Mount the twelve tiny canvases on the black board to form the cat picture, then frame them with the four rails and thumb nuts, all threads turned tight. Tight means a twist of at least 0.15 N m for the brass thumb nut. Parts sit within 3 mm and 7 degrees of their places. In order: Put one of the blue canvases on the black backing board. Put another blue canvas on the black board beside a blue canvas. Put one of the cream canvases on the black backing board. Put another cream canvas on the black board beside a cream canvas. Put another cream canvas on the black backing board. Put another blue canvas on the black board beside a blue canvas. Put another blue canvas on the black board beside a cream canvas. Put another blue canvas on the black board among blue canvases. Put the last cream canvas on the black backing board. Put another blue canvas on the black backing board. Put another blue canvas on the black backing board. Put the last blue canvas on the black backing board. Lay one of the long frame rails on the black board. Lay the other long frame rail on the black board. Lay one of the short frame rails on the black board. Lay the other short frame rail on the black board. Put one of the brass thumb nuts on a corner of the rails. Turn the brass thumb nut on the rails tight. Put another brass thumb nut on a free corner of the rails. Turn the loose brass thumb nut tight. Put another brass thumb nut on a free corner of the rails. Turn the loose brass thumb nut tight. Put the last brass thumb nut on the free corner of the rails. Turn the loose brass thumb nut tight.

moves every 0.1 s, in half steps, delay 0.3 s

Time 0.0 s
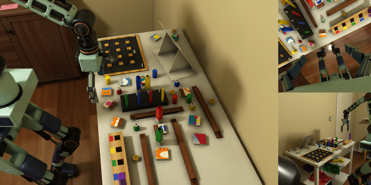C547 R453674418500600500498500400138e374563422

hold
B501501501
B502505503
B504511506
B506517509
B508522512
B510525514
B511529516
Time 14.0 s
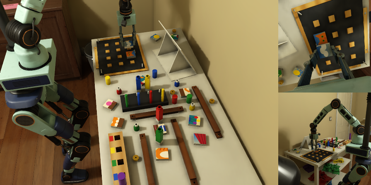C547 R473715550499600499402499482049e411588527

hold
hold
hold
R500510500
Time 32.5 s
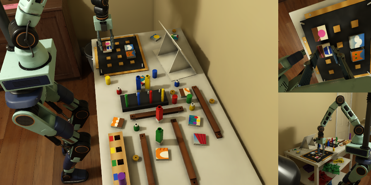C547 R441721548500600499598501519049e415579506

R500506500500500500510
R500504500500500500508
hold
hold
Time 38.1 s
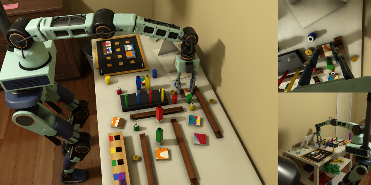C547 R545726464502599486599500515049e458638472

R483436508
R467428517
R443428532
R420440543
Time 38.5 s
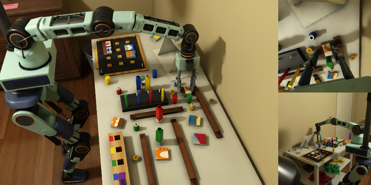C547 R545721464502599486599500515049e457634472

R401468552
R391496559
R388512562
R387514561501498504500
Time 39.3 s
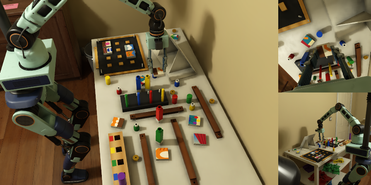C547 R509707484503599486599499516049e435590477

R388512559500498503500
R389510561
R391510562
R394512559
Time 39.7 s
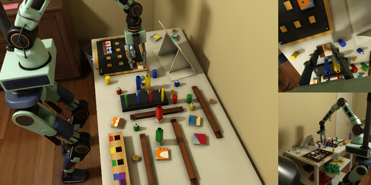C547 R484710497504599486599498517049e423579483

R401518552
R418522544500498503500
R444528531
R471530516
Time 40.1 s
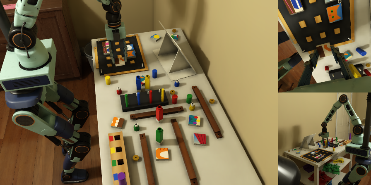C547 R460712510504599486598499518049e413573490

R491520505
hold
hold
R500500500
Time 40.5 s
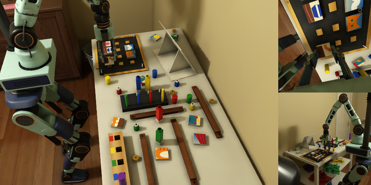C547 R447718517503599486598500519049e411573496

hold
R500510500
R500522500
R500522500
R501516499
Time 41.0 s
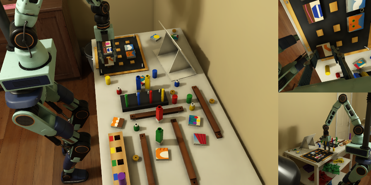C547 R447719517503599486598500519049e412574496

R501512499
R501510501500500500510
R500506500500500500508
R500502500
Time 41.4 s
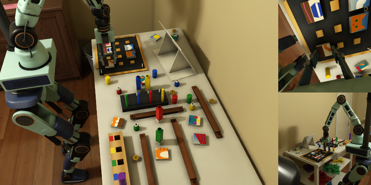C547 R447723517503599486598500519049e415576498

hold
hold
hold
hold
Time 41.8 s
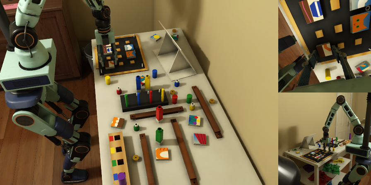C547 R447724517503599486598500519057e416577499

R500482500
R504464499500502500500
R533460488503512500500
R566466476506526500500
R593474464507536502500
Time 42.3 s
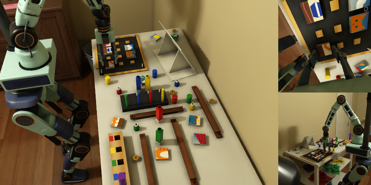C547 R447722517503599486598500518057e415576498

R609480455508544500500
R616486448510548499500
R612488444509548497500
R609488438509548495500
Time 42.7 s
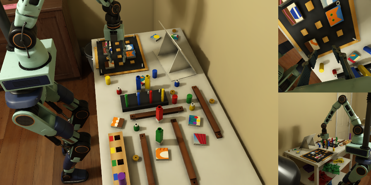C547 R463715511500600490600500497057e416575491

R607490435509548495500
R604492429509550495500
R601494424509550492500
R597494419507550490500
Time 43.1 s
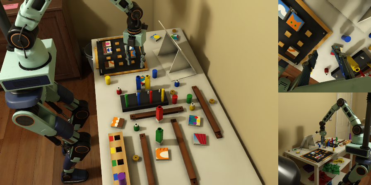C547 R487712499499600498592500461057e426581482

R591496416506550492500
R589500411506550492500
R586500408506550489500
R582500403505550487500
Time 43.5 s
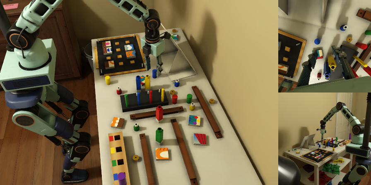C547 R510710481504600504570500429057e434589474

R576502400503548489500
R572502396503548489500
R568502392500550489500
R561506390499548487500
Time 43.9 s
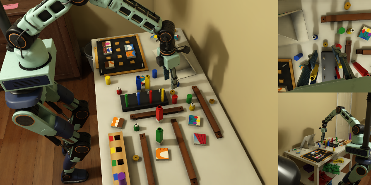C547 R528710461512599505539500408057e441599467

R557514391499546487500
R548522399499540490500
R539528413497534491500
R524530447499522493500
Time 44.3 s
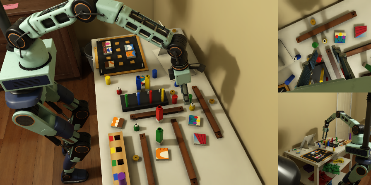C547 R542711437521598501503500400057e447612459

R512528472499512496500
R506516489
hold
R500500500
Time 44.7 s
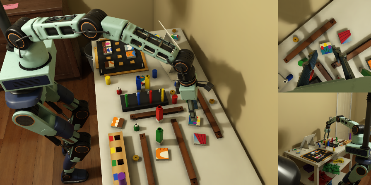C547 R549717421525597496481501402057e452627453

hold
R500504503
R500516503
R499530501
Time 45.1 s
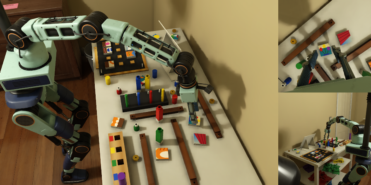C547 R550719420525597495480500402057e452629452

R499536499
R500530500500500500485
R500516500
R500506500
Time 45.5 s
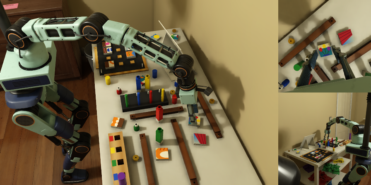C547 R550723420525597495480500402057e452630452

hold
hold
R500502500500500500492
hold
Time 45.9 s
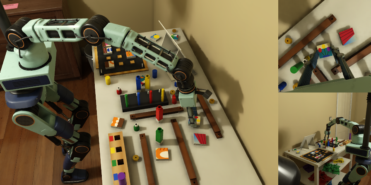C547 R550726420525597495480500402049e453632452

hold
R500480500
R497458503
R485442522
R469442546500496500500
R453440567499494501500
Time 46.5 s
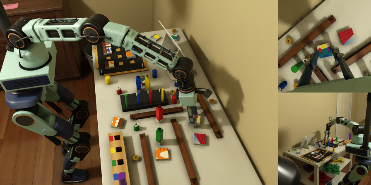C547 R550723420525597495480500402049e453631452

R441438580499494501500
R437438587501492501500
R435440589501492501500
R437446587501492504500
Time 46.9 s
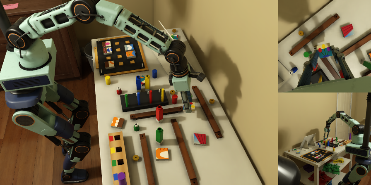C547 R542710431526596495483499401049e447612458

R434454590501492504500
R431472596500492503500
R429490597501492501500
R429500600501492501500
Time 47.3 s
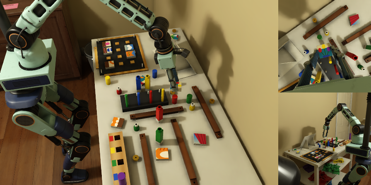C547 R528698451526596496489499401049e435591468

R429504597500490503500
R429512600500490503500
R432522597501492501500
R431526596501492501500
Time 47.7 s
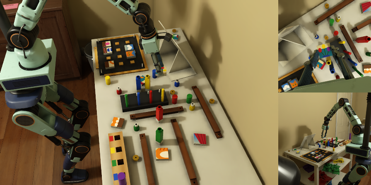C547 R512695472527596498495499400049e423579478

R429526597501492501500
R429524597500492500500
R431524596500492500500
R432526597500490503500
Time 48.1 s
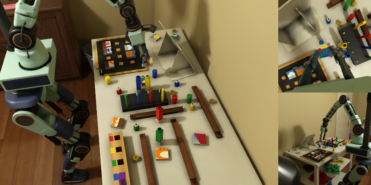C547 R497700494526596500502500400049e414574486

R432526597500490503500
R432526597501492501500
R429526597500492500500
R429526597500492500500
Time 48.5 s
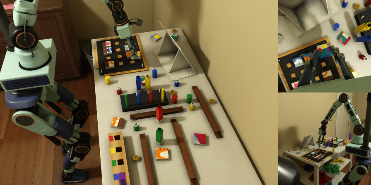C547 R481705516526597501508499400049e408572496

R432524594501492501500
R440524585501492501500
R447528572501492501500
R468530547
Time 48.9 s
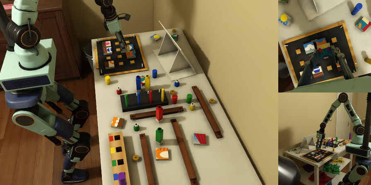C547 R466711537526597503514499401049e402573509

R484528524
R494516508
hold
hold
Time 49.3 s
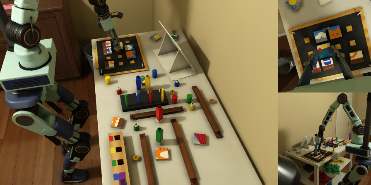C547 R456717550525597504518499402049e398576519

hold
R500512500499498499500
R500522500500498497500
R500522500
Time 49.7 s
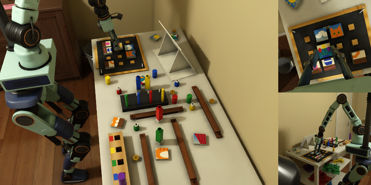C547 R455719551525597505518500402049e399577521

R500516500
R500512500
R500508500500500500510
R500506500500500500508
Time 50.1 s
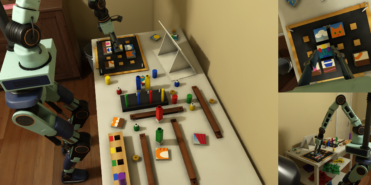C547 R455723551526596505519500402049e399579523

hold
hold
hold
hold
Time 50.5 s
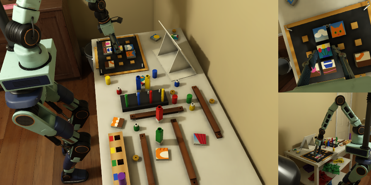C547 R455724551526596505519500402057e400580525

hold
R500482500
R503462494500504500500
R515456472500514503500
R531462443498526507500
R548468416500538511500
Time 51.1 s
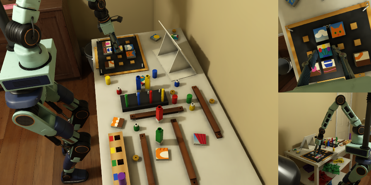C547 R455722551526596505519500402057e400580524

R555474401501544513500
R561482393501548513500
R562488391501550513500
R561494393503550511500
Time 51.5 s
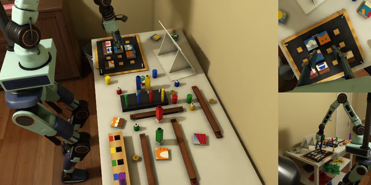C547 R463714537521598499496500400057e401575515

R561498390504552510500
R561504390505550511500
R560510394507548510500
R555518404507544507500
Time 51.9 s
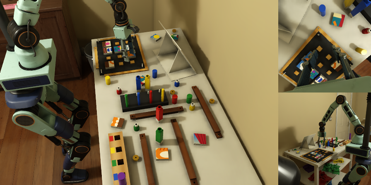C547 R477711513510599495459500409057e411576505

R545524422505536506500e552536479
R528530451503524503500e540532490
R513530476500512500500
R505518490
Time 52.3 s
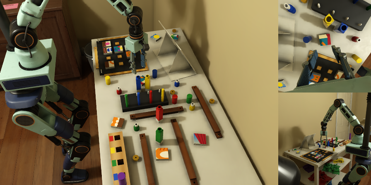C547 R490714491501600499430500428057e424582496

hold
hold
hold
R500518500
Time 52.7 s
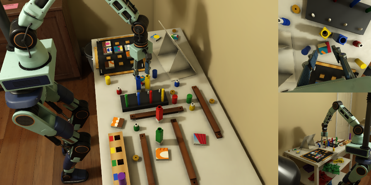C547 R493719486500600500424500435057e430587495

R500536500
R500538500
R501528501500500500485
R499516501
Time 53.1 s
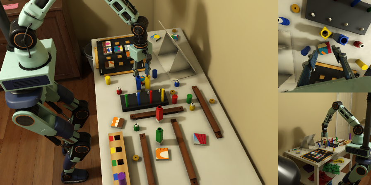C547 R493722486500600500425500434057e431588495

R500506500
hold
hold
R500502500500500500492
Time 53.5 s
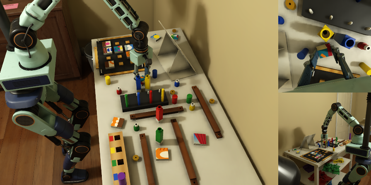C547 R493727486500600500425500434049e434592495

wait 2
R500480500
R496460504500496500500
R478454523500478500500
R458462548500458500500
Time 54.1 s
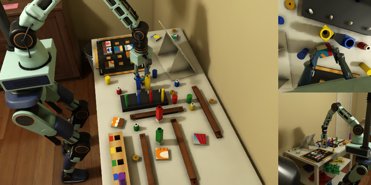C547 R493727486500600500425500434049e434592495

R440470570500440500500
R427476583499426501500
R421484591499420501500
R424490588500424503500
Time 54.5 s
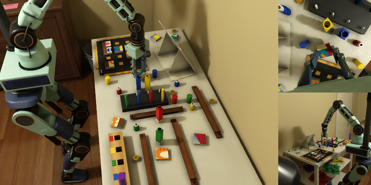C547 R488718491501600500436500423049e427584496

R430498580501430501500
R443506565501442501500
R465520539501466501500
R484530518501486501500
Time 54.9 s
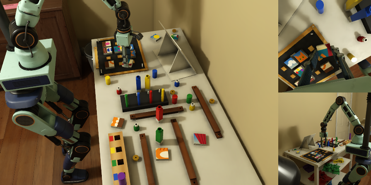C547 R471714510501600499489499401049e416577499

R497522506501496501500
hold
R500500500
hold
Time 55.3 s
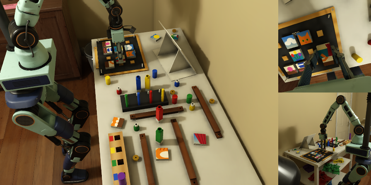C547 R463718520501600499518499402049e414577501

R500502500
R501510499499500499500
R501520499
R501522499
R500518500
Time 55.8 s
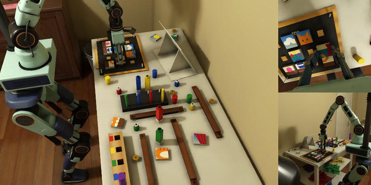C547 R462719520500600500519500402049e415577502

R500512500
R500508500500500500510
R499504499500500500508
R500502500
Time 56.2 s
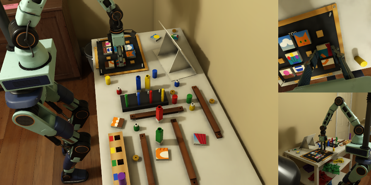C547 R463723520501600499519499402049e418579503

R500502500
hold
hold
hold
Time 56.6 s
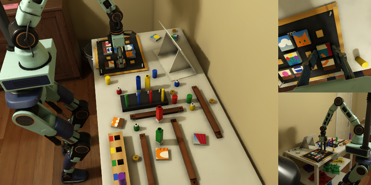C547 R463725520501600499519499402057e418580503

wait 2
R500480500
R503462494500502500507
R511456468500510500500
R522460436500522500500
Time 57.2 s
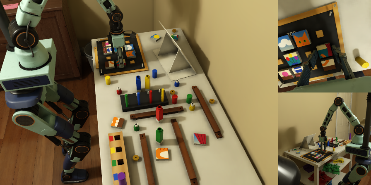C547 R463724520501600499519499402057e419580503

R532460409500532500500
R537456394500538500500
R538456389500540500500
R541454387500540500500
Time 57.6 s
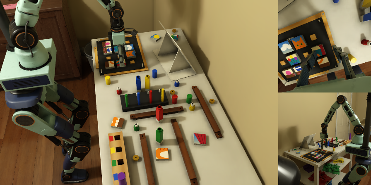C547 R466715510501600499507499400064e414576498

R541456389500540500500
R540456388499540501500
R540462388499540501500
R541472387500540500500
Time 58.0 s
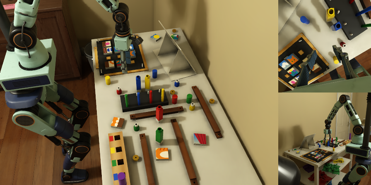C547 R475705485501600500477500403064e413573488

R543484382499542499500
R542494381497542500500
R543498382500542500500
R543498382499542499500
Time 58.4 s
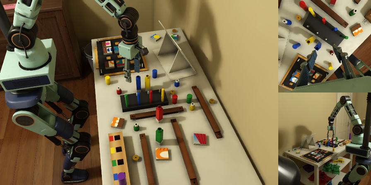C547 R484697460500600500448500414064e416574481

R542498381499542499500
R541498384499542499500
R543502380499542499500
R543504382499542499500
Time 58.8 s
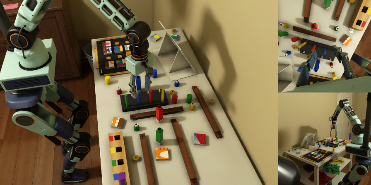C547 R494697434499600500423499436064e426581472

R542508381499542499500
R543514382499540499500
R540538394499536499500
R535560409499532499500
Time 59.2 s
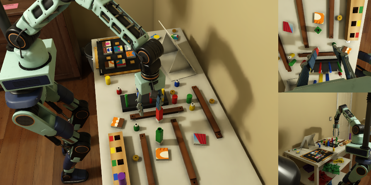C547 R503697408499600500407499464064e437595460

R527572427497526497500
R521574444499520496500
R515562466499512496500
R510546482499506499500
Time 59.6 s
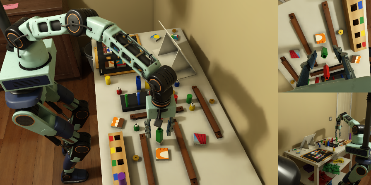C547 R511707385498600500400498490064e445618442

R507522493
hold
hold
hold
